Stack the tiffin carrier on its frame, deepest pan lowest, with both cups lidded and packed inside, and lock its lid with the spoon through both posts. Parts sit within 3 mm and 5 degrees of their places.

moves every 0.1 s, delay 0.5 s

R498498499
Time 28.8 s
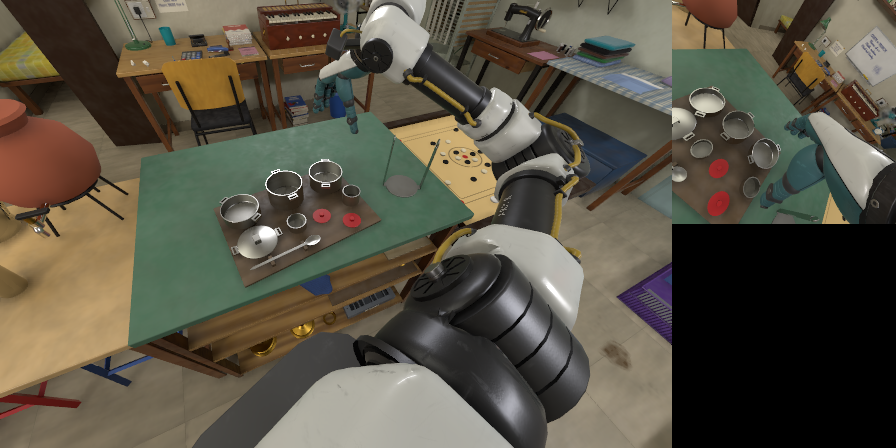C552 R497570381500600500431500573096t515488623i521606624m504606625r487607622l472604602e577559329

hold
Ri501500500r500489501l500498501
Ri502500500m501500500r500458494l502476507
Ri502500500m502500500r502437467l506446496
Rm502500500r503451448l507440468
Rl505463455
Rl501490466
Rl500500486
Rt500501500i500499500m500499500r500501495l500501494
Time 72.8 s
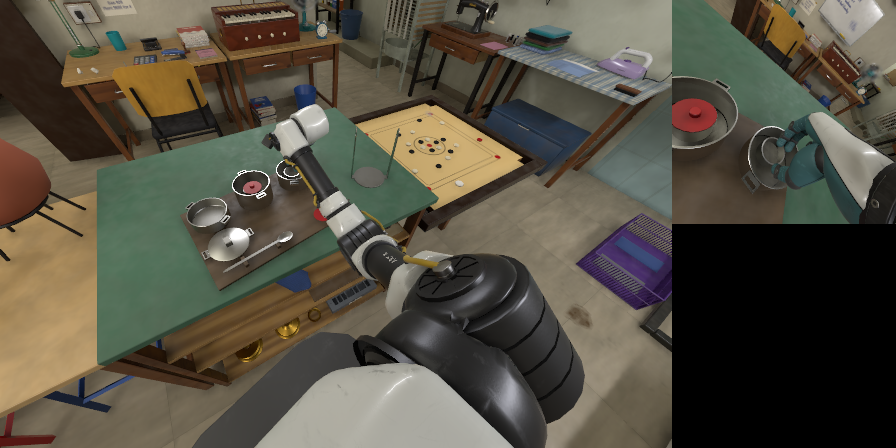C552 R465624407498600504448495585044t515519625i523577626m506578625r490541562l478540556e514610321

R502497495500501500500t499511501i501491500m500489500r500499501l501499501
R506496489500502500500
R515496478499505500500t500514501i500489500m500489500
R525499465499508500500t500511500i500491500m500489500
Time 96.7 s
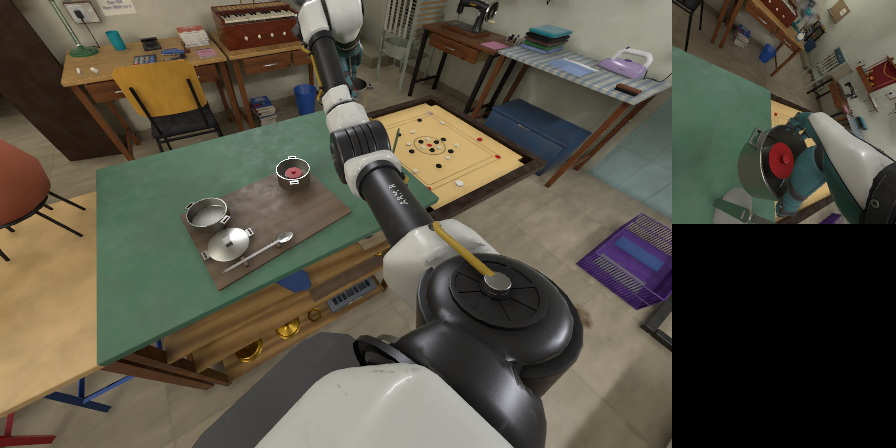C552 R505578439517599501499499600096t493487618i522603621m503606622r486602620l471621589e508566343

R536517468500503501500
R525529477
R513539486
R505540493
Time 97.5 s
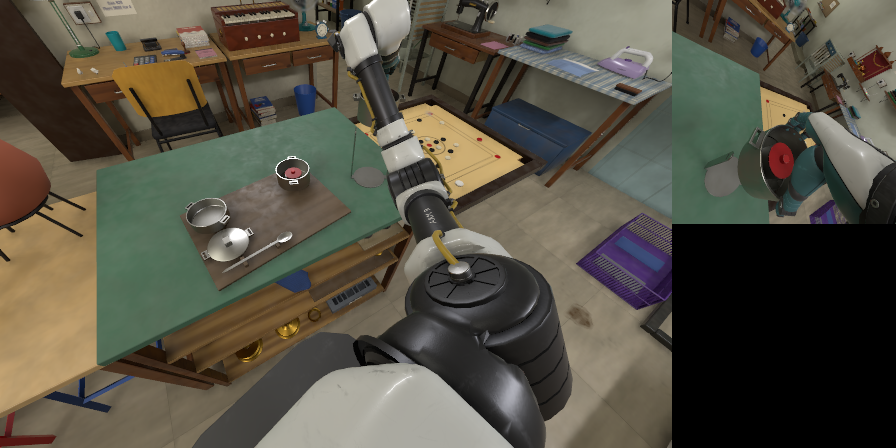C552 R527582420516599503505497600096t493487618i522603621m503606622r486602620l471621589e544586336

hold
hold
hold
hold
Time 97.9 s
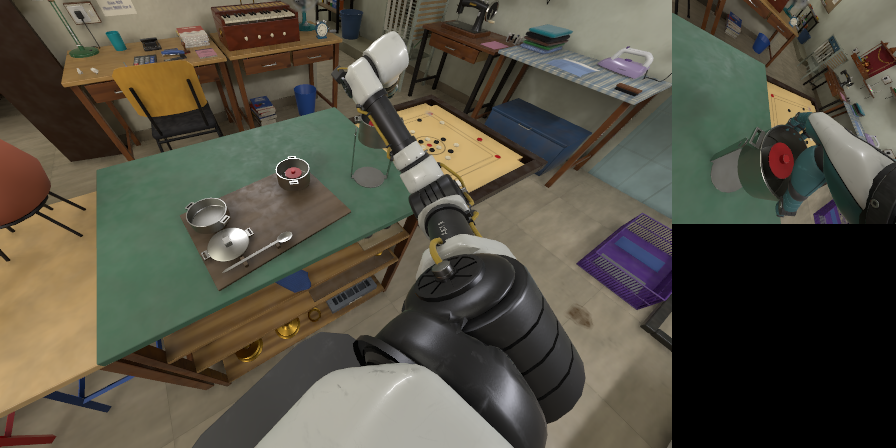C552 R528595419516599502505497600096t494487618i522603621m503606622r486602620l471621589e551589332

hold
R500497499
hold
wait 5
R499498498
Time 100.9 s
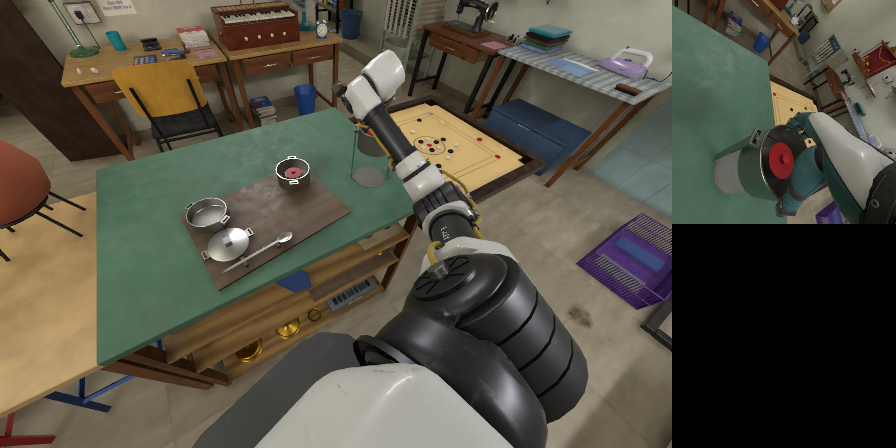C552 R527600419515599503505497600096t494487618i522603621m503606622r486602620l471621589e552591331

R499538499
R500539498
R500535498
R500531498
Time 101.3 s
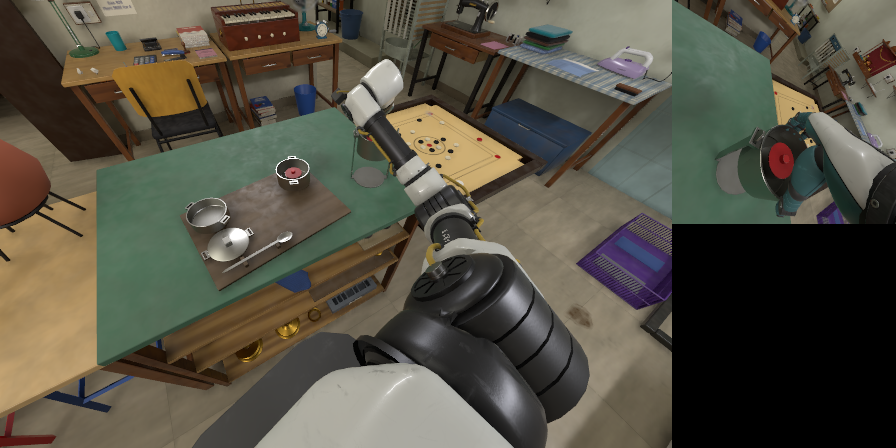C552 R527607419515599503505497600096t493487618i522603621m503606622r486602620l471621589e554593329

R500521499
R499514498
R500507499
R500503498
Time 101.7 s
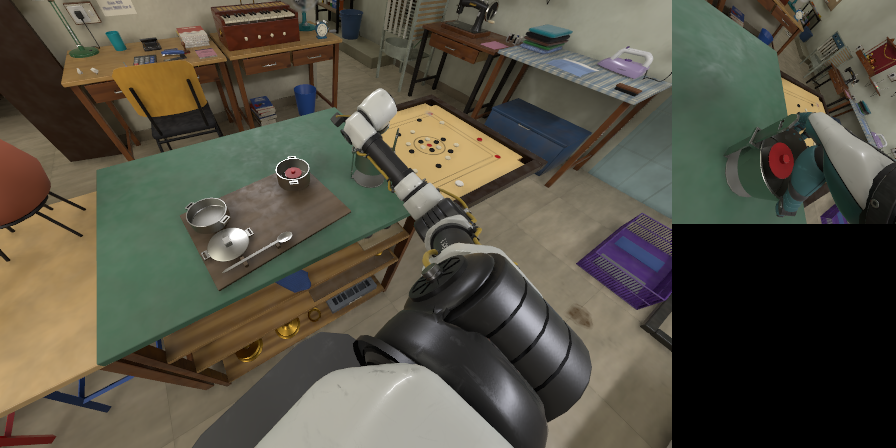C552 R527622419515599502505497600096t494487618i522603621m503606622r486602620l471621589e554599324

R500500498
hold
hold
R500498499
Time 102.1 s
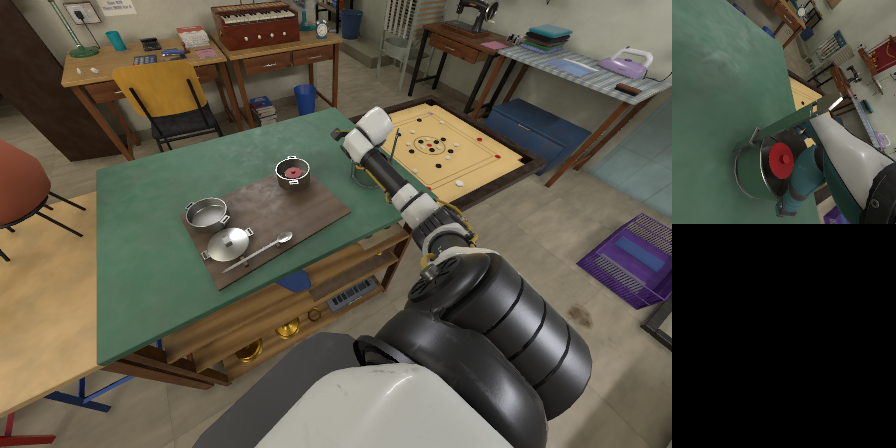C552 R527630419515599503505497600096t494487618i522603621m503606622r486602620l471621589e553602323

R500499499t499510502i498491502m500495501r501492501
Rt500503501i499497501m500498500r500497500
Rt500499499i500501500m500501499r500501500l500501499
Rt500497498i500503500m500503498r500503500l499502497
Rt498496497i500504499m500505497r500505500
Rt510486495i499518492m500518489r501521490
Rt517481490i499521488m500517491r501518491
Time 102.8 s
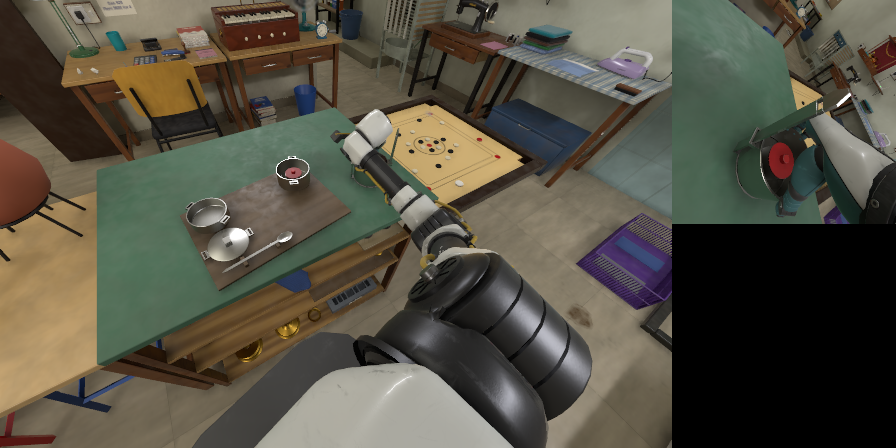C552 R527630420515599503505496600096t494486617i522604621m503607621r486603620l471621588e553602323

Rt515489497i499514492m501511495r502511493l499504496
Rt515497500i499504497m501502501r501505496
Rt507502502i500499500l499504495
Rt501502500l500500501
Rt500501499l501497504
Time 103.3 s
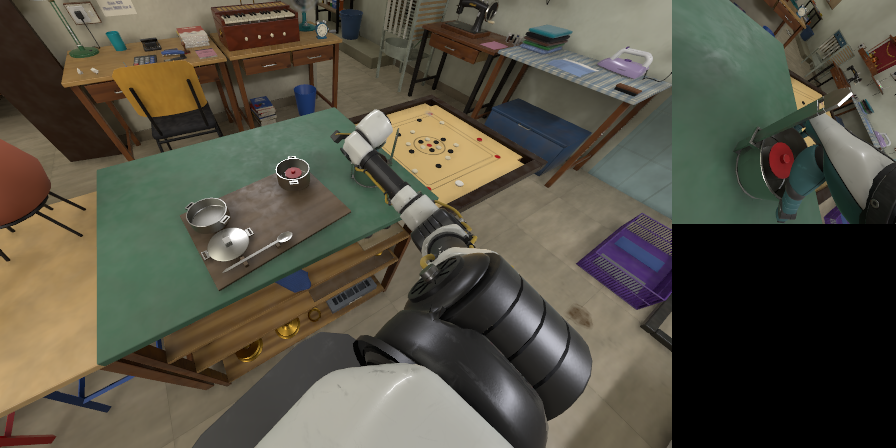C552 R527631420515599503505497600096t498475613i522617617m503619614r486617615l470621589e553602322

R500494498t501500500
R500487498i500500501
R498474498500498500500
R495458498500495500500
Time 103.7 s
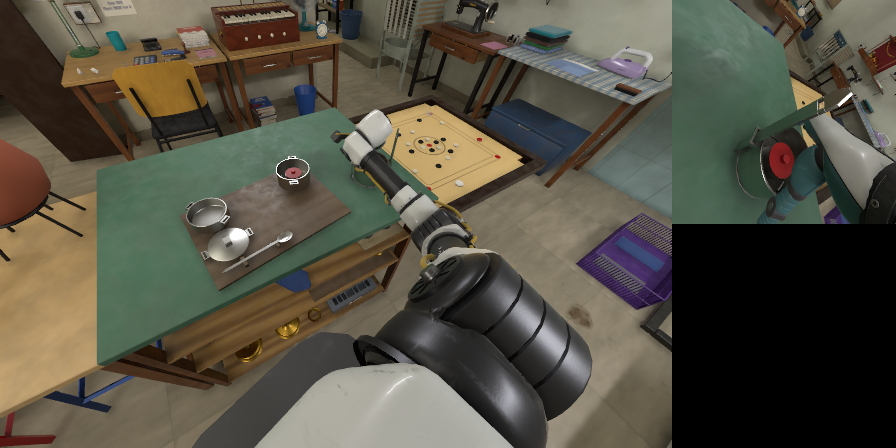C552 R527631420515599503505497600096t515468612i521625611m504625613r487625609l469625584e553602323

R489452497500491500500
R482455495500486500500
R476470494500482500500
R474482494500480500500
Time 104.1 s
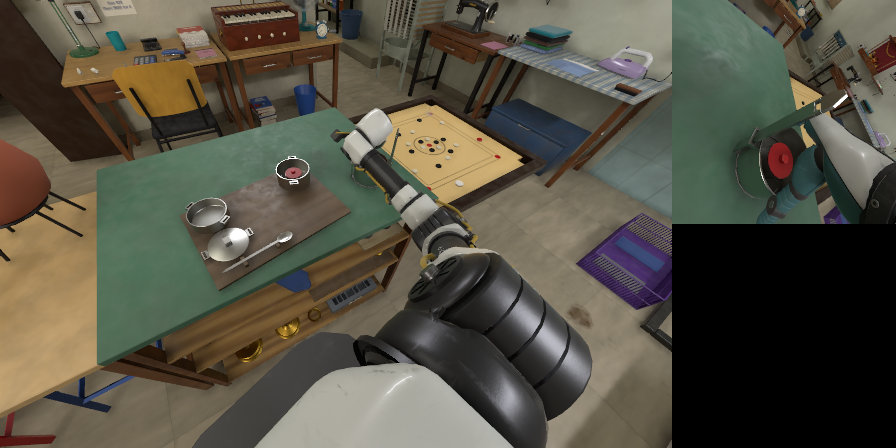C552 R527628419515599502505497600096t515469612i521625611m504625613r487626609l470621588e554601323

R474493494500479500500
R473497494500478499500
R474498494500479499500
R473497494500479500500
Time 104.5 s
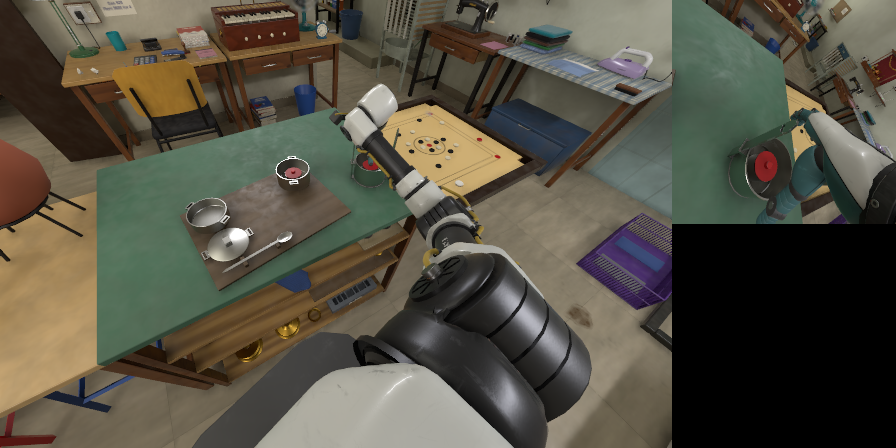C552 R522612419515599505491497600096t515468612i521625612m504625613r487626609l470621588e555595327

R473497494500479500500
R473498493500479500500
R474498494500479500500
R474498493500478500500
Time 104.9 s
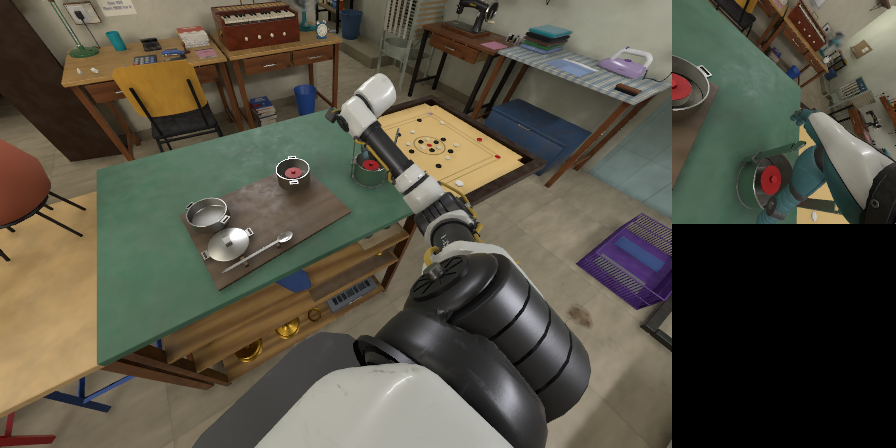C552 R512610417514599509463497593096t515468612i521625612m504625613r487626609l470621588e552596328

R474498494500479500500
R474498494500479500500
R473497494501479500500
R473497494500479500500
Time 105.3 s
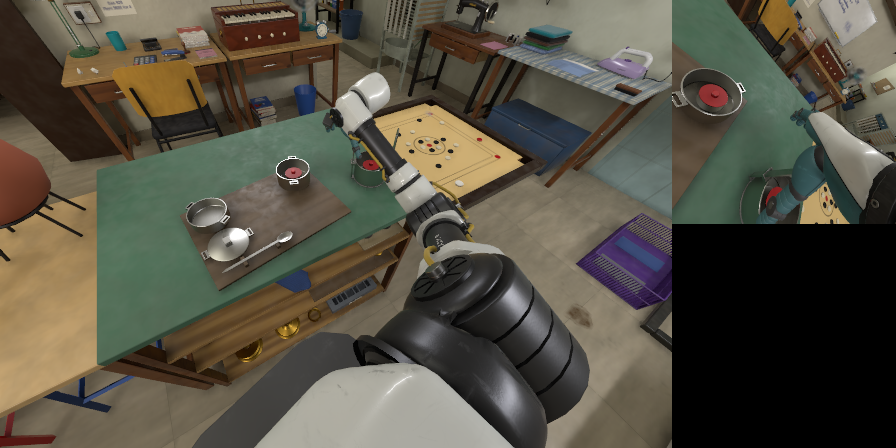C552 R502610415512599512439498579096t515468612i521625612m504625613r487626609l470621588e548597329

R474498493500479499500
R474498494500479499500
R474498494500479500500
R474497494500479500500
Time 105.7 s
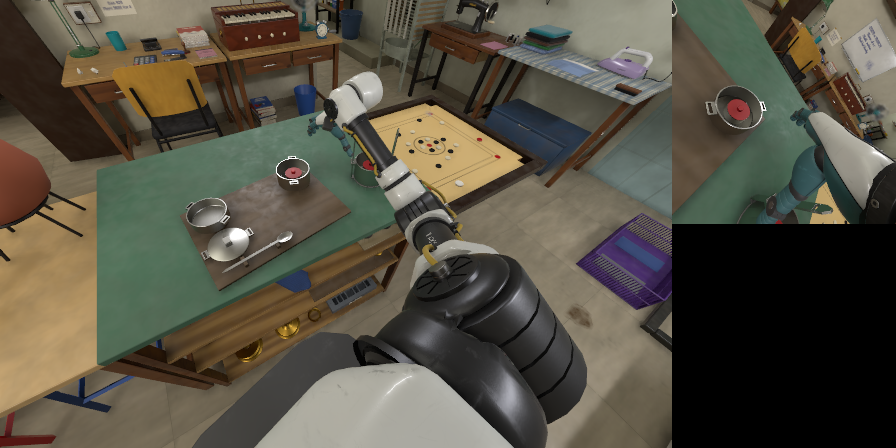C552 R492610414508599515419498559096t515468612i521625612m504625613r487626609l470621588e541597331

R474497493500479500500
R473497494500478500500
R474503494500479500500
R476512494500480499500
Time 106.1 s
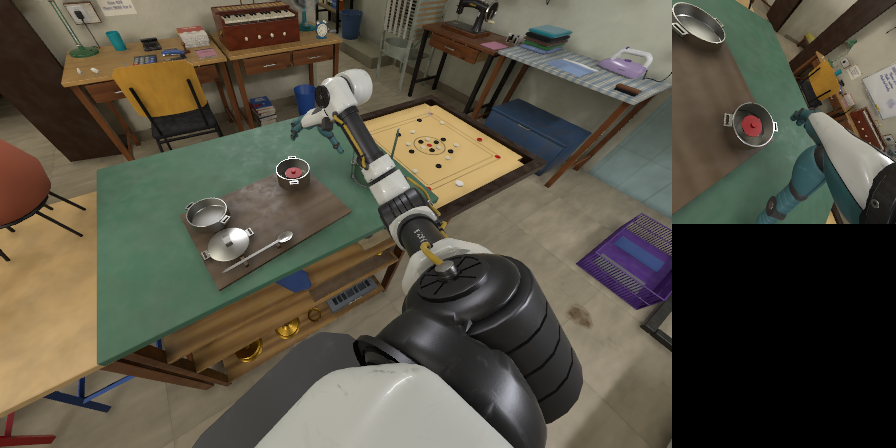C552 R482610412505598517406499534096t515468612i521625612m504625613r487626609l470621588e531596333

R480522495500484499500
R485527496501488500500
R492523497501493500500
R497512497
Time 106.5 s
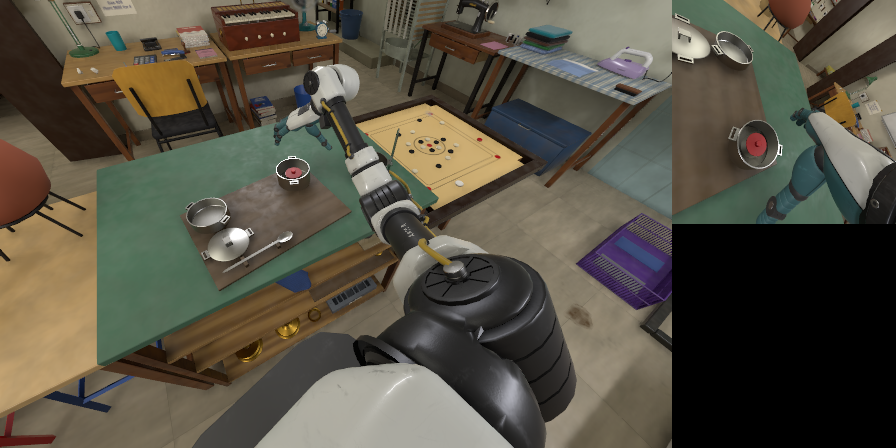C552 R471610410500599517400499506096t515468612i521625612m504625613r487626609l470621588e520592335

hold
R500499498500500500500
hold
hold
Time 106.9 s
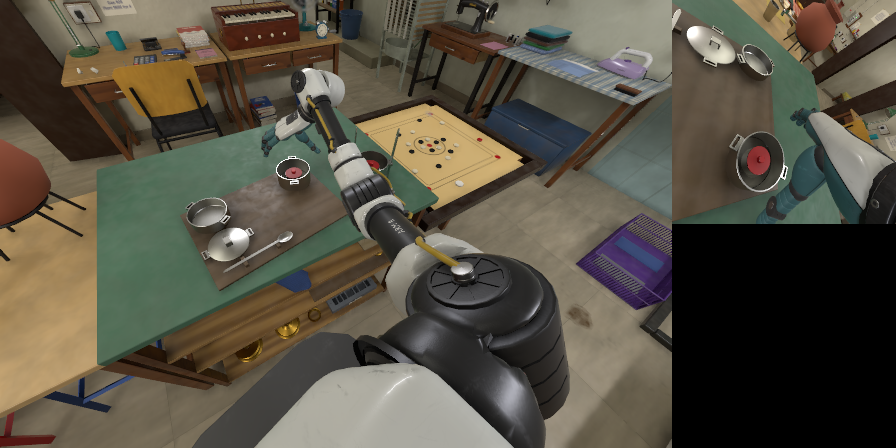C552 R464618409497598517401500485096t515468612i521625612m504625613r487626609l470621588e514591335

hold
hold
hold
R500511499
R499524499
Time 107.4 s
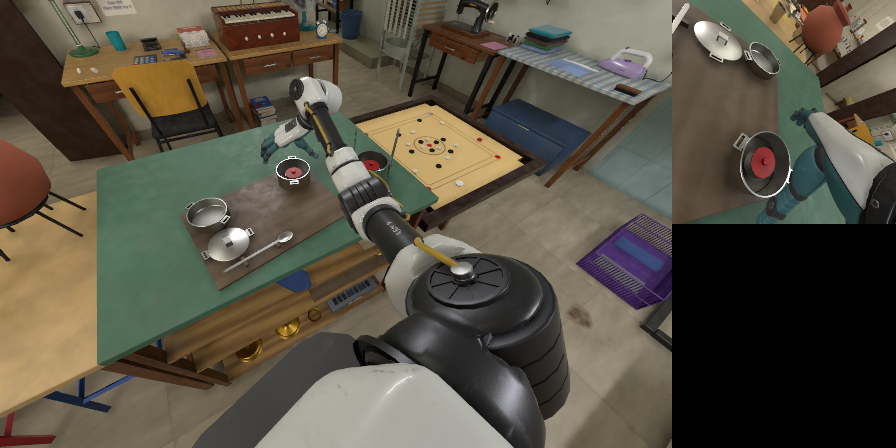C552 R464621409497598517401500484096t515468612i521625612m504625613r487626609l470621588e513591335

R499531498
R499524498
R500515498
R501508498
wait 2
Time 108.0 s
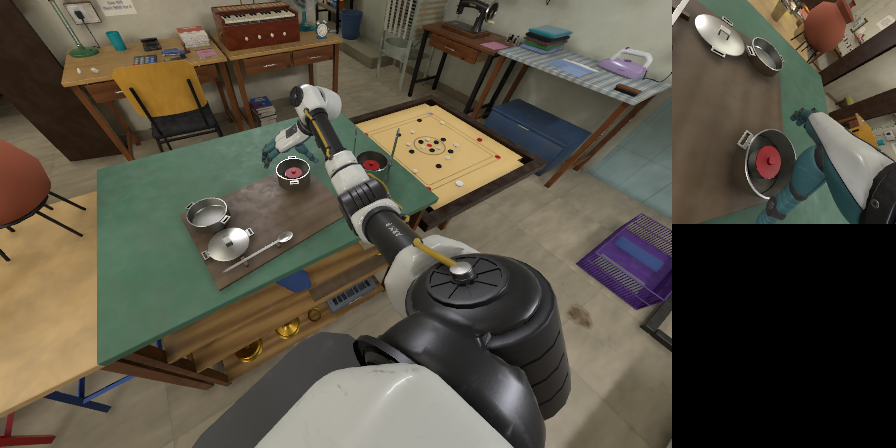C552 R463628409497599517401500484096t515468612i521625612m504625613r487626609l470621588e513593333

hold
Rt492502502i501496504m500496505r499496504
Rt489511507m499494505r499493505
Rt489521509i501488506m499489504r499488505
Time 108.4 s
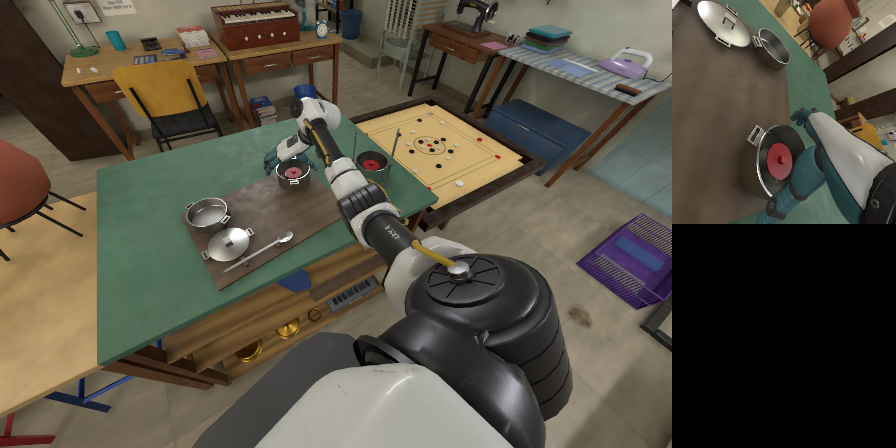C552 R464633409497598517401500484096t515468612i521625612m504625613r487626609l470621588e513594333

Rt489517506i500488506m499488504r499488505
Rt493519505i500488505m500488503r499488504
Rt493515502i500488504m500490503r500488503
Rt494516502i500488504m500488502r501488503
Rt495514501i500488504m500488502r501488502
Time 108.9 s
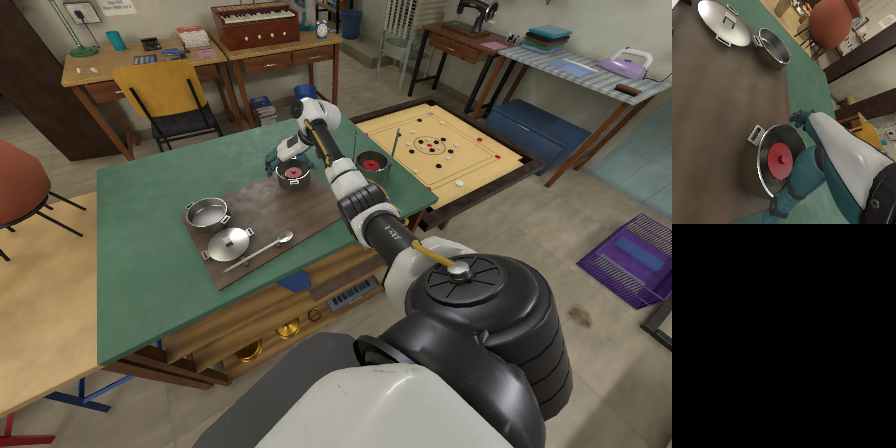C552 R464633409497598517401500484096t505479618i522619617m504618618r486618614l470621588e513594333

Rt496511501i499488503m501488502r501488502
R501499499t498511501i499488503m501488501r501488502
Ri499492502m500488501r501488501
Rt501515504i499495501m500488501r501488501
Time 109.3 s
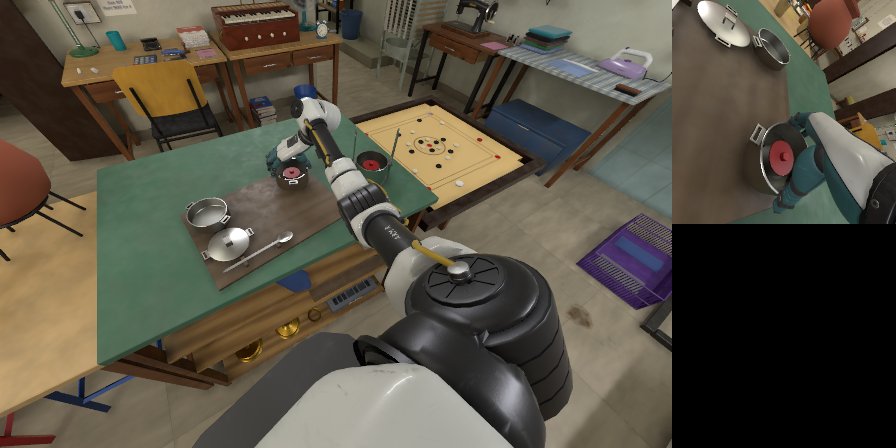C552 R463633409497598517401500484096t495488619i523608621m503609621r486605618l470621588e513594333

hold
R501492499500501499500m500491502
R502478500500503499500t498516503i499493501
R505466503501507500500i499492502
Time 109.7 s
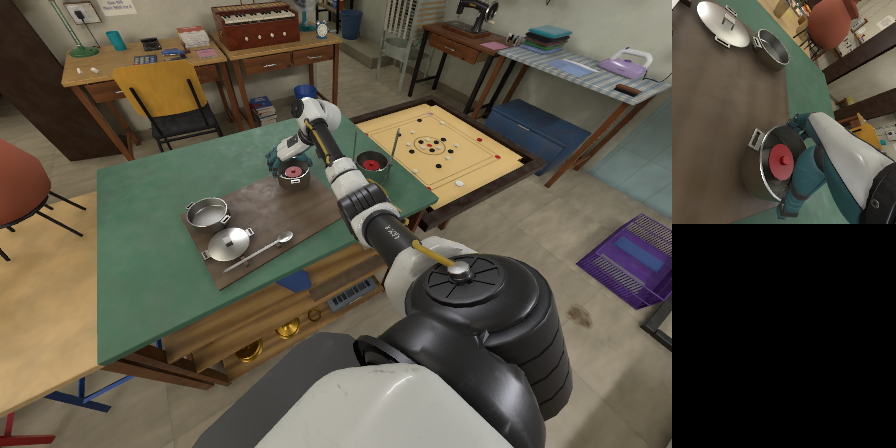C552 R463633409496598517401499484096t492485617i523603623m504604622r486600619l470621588e513594333

R509460505501511500500t497515503i499491502
R514465507500516500500
R516471510500519500500t498516503i499492501
R517478511500521500500
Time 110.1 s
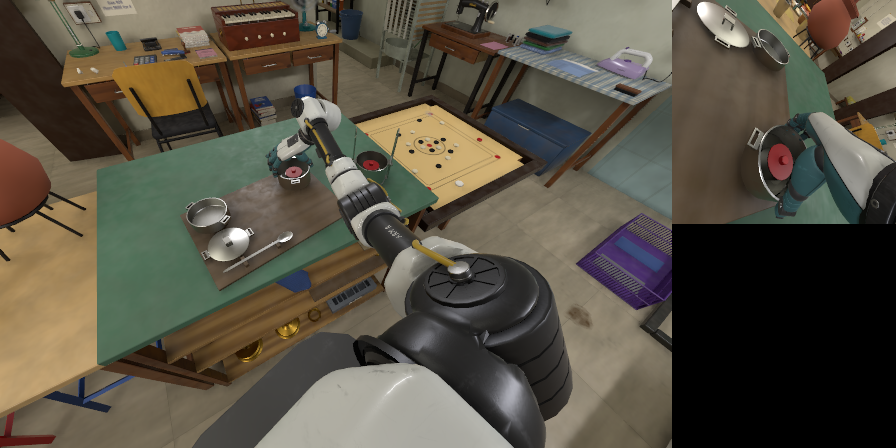C552 R464631409497599517401500485096t494485617i523603623m504604623r486600619l470621588e514594333

R516480511500521500500
R517480511500521500500
R517480511501521500500
R517481511501521500500
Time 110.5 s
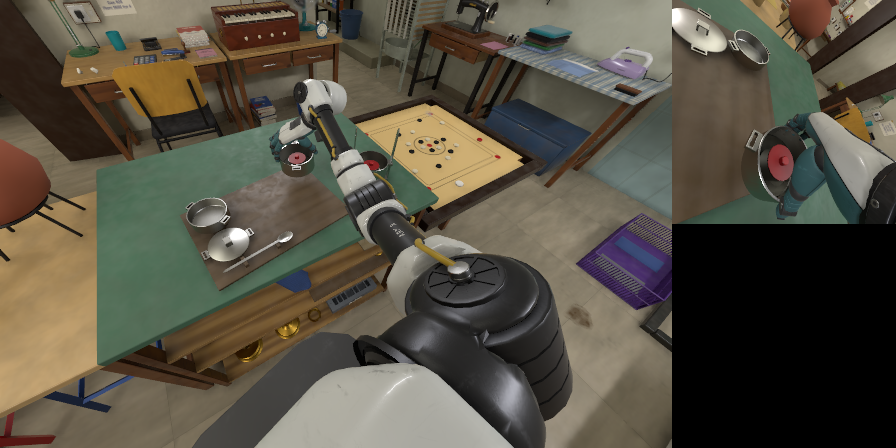C552 R469618412501598517400500504096t492485617i523602623m504604623r486600619l470621588e518593334

R517480511501521500500
R517480512500521500500
R517480512500520500500
R517481511500520500500
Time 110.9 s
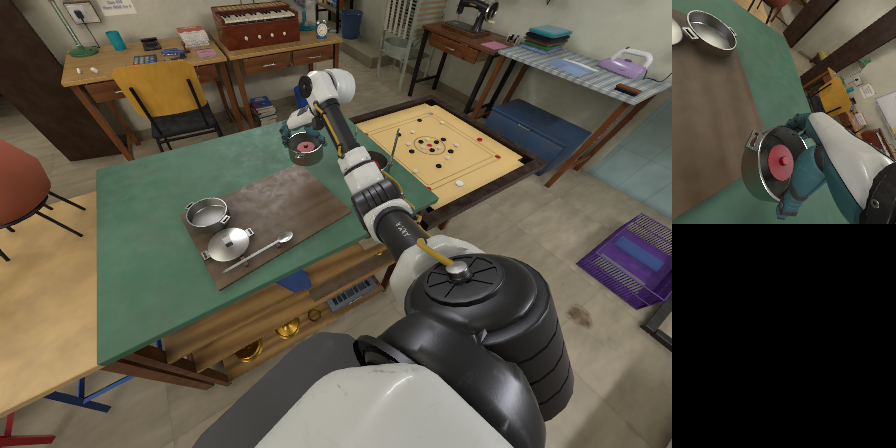C552 R475611417505599516405500532096t492485617i523602623m504604623r486600619l470621588e521593334

R517480511500521499500
R517480511500521499500
R517479511501521500500
R517480511501521500500
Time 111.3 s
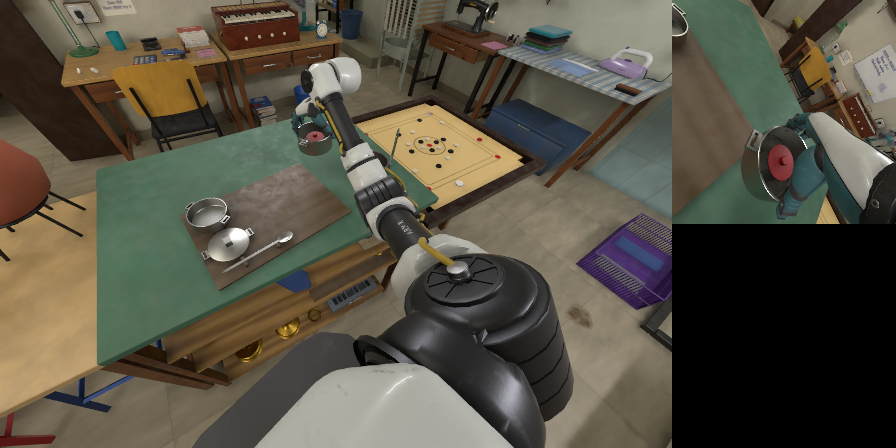C552 R482605422509599514418499557096t492485617i523602623m504604623r486600619l470621588e522591336

R517480511501521500500
R517480511500521499500
R518480512500521499500
R518480512500521500500
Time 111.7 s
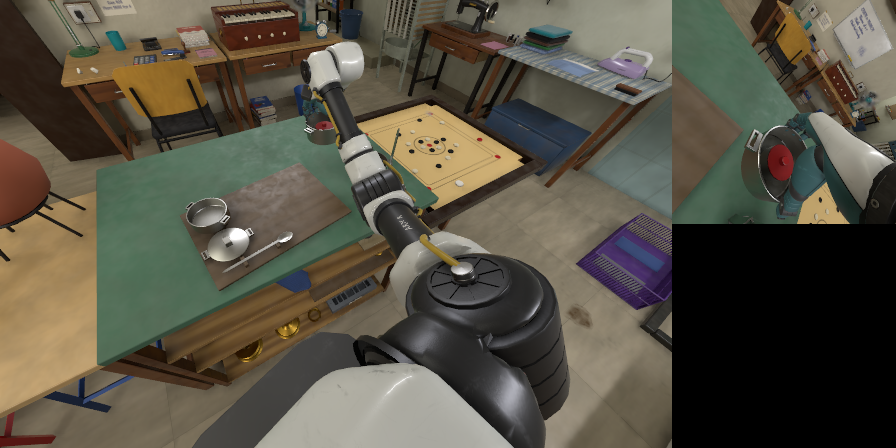C552 R489598427513599511437500577096t492485617i523602623m504604623r486600619l470621588e519588337

R517480511501521500500
R517480511501520499500
R516481510501519499500
R514483508500516500500
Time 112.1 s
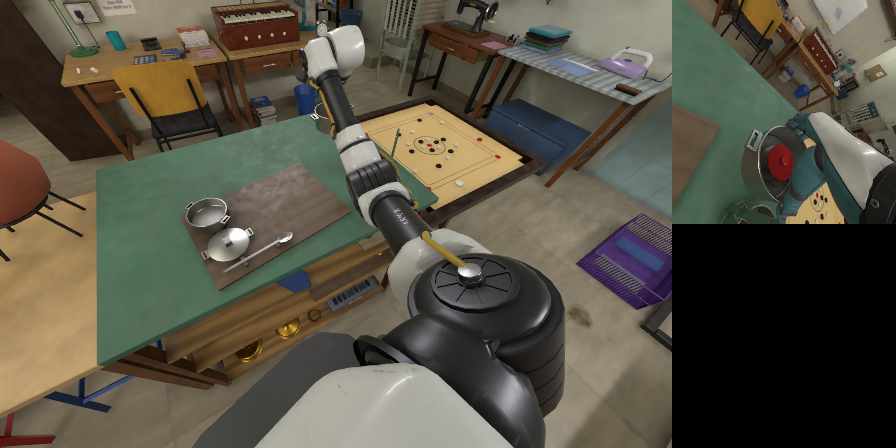C552 R496592432516599507461500592096t492485617i523602623m504604623r486600619l470621588e515582339

R509487505500512500500
R505492502501507499500
R502496500501503499500
hold
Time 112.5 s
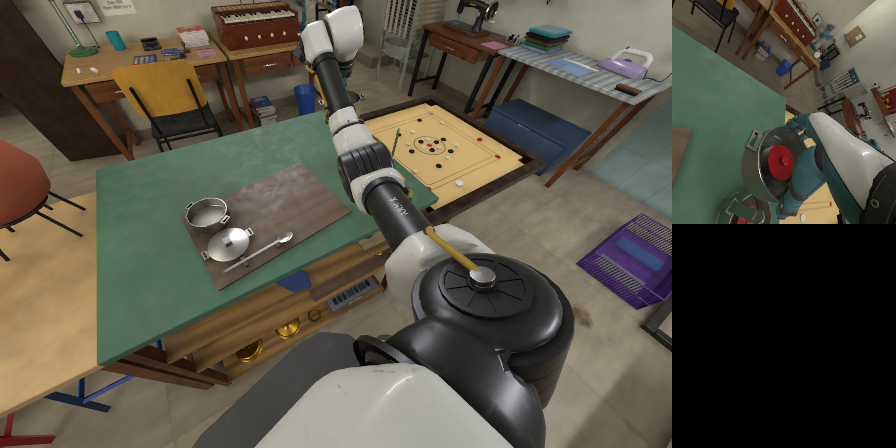C552 R503585437517598503487500599096t492485617i523602623m504604623r486600619l470621588e511573342

hold
hold
hold
R500497497
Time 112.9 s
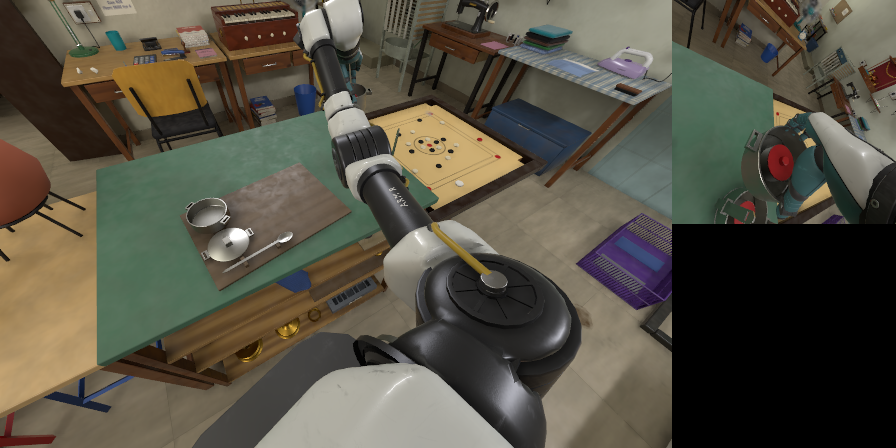C552 R505582439517598501499499600096t492485617i523602623m504604623r486600619l470621588e509568342

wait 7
R505495493
R511492488500501501500
R522488480501503501500
R531485473501504502500
R538487467501505502500
R541492465501505503500
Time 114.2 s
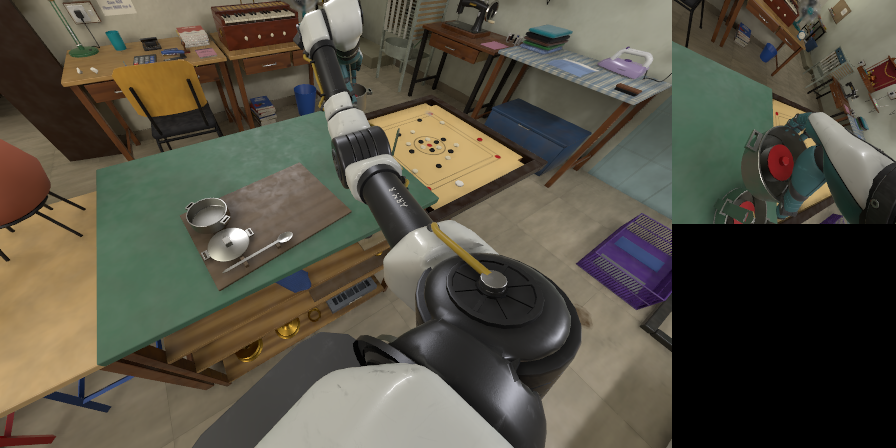C552 R505582439518598501499499600096t492485617i523602623m504604623r486600619l470621588e509569342

R536505468500504502500
R528517474500503502500
R517528482
R508533490
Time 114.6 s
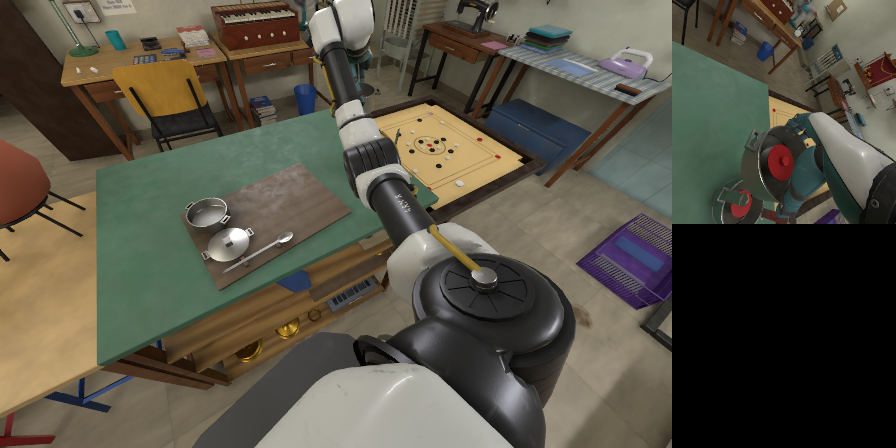C552 R514579431516599502502498600096t492485617i523602623m504604623r486600619l470621588e521578341

R502530495
R500523498
R500511498
R500503499
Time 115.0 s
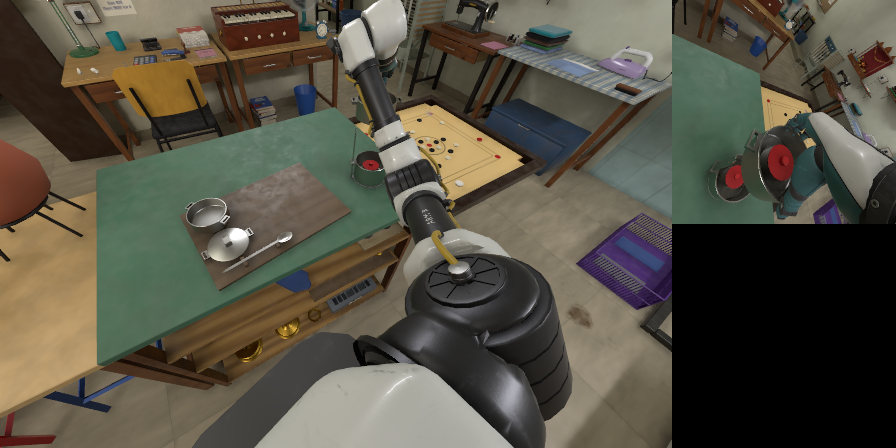C552 R526583421513599502508497600096t492485617i523602623m504604623r486600619l470621588e544586336

hold
hold
hold
hold
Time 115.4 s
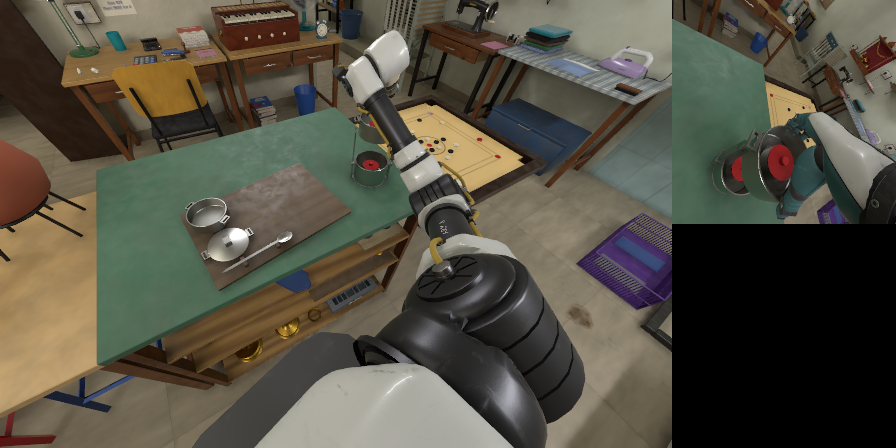C552 R527594420513599502508497600096t492485617i523602623m504604623r486600619l470621588e551589333

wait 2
R500498498
hold
R500500498
R500501498
R500502498
R500502499501500500500
R499502499
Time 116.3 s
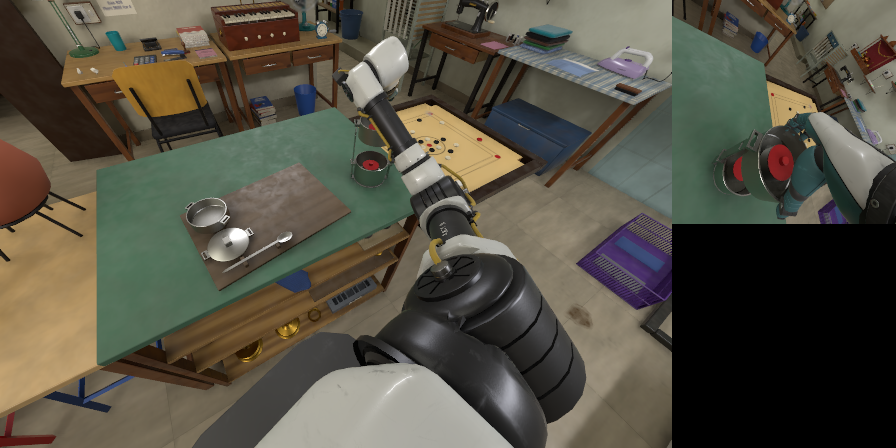C552 R527595420513599502508497600096t492485617i523602623m504604623r486600619l470621588e551589333

R499502498
R500502498
R500503498
R500502498
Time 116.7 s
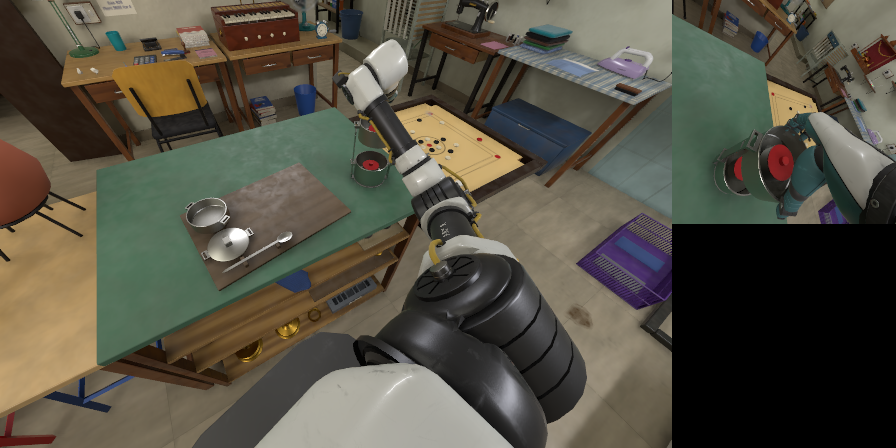C552 R527596420513599502508497600096t492485617i523602623m504604623r486600619l470621588e551589332

R500501498
hold
hold
hold
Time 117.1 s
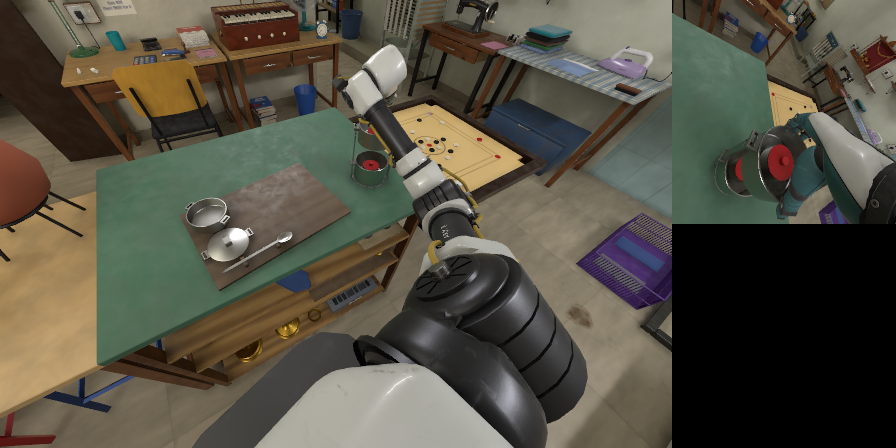C552 R527598420513599502508497600096t492485617i523602623m504604623r486600619l470621588e552590331

R500499499
R500502499
R499508499
R499514498
R500522498
R500527498
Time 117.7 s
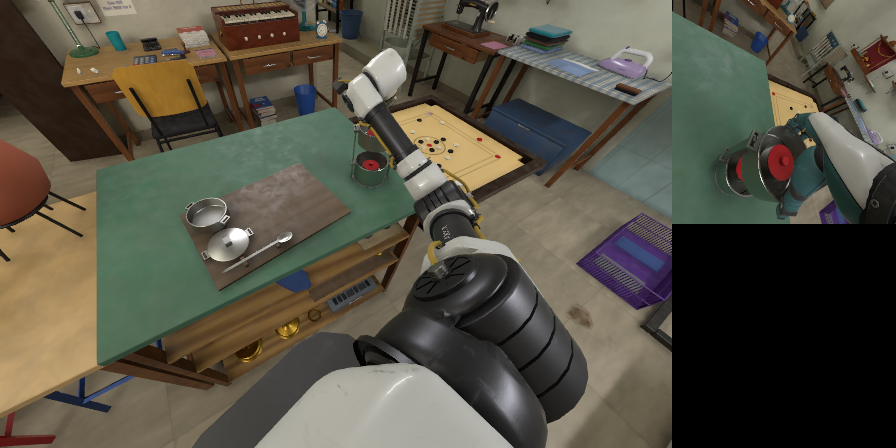C552 R527599420513599502508497600096t492485617i523602623m504604623r486600619l470621588e553590331

R500527498
R500523498
R500516499
R500510499
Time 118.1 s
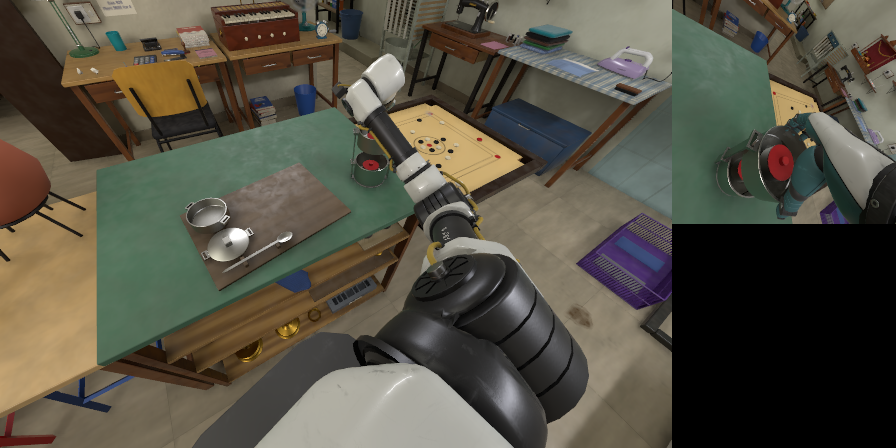C552 R527604420513599502508497600096t492485617i523602623m504604623r486600619l470621588e554592329

R500505498
R500503498
hold
hold
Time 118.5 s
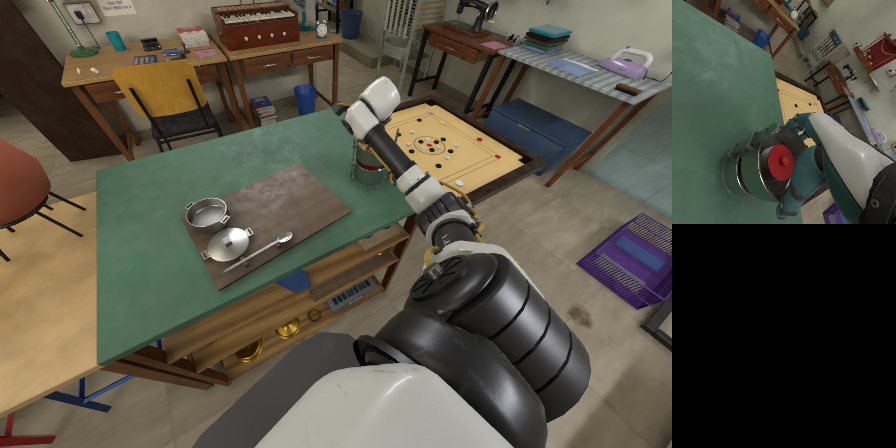C552 R527615420513599502508497600096t492485617i523602623m504604623r486600619l470621588e555596326

Rt499512503i499494501m500493501r501492501
Rt500504501i500498500m500498500r500497500
Rt500499499i500501500m500501500r500501500l500501499
Rt500497498i500503500m500503500r500503500l499503497
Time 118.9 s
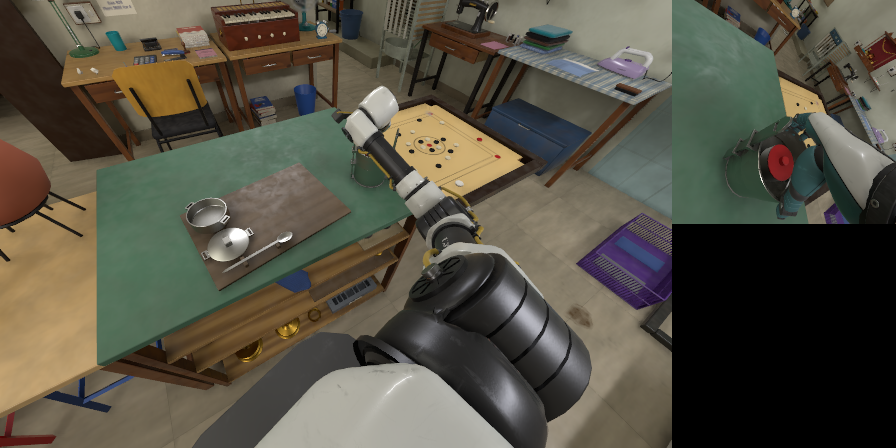C552 R527617420513599503508496600096t492485617i523602623m504604623r486600619l470621588e555597326

R499499499t499495497i500505500m500505500r500504500l499504495
Rt509488496i499518492m500514494r501518494
Rt514482491i498517490m500516491r501521491
Rt516488495m500511493r501515493
R500498498t512497499i499506495m500507495r501508495
Rt509502503
Rt503503502
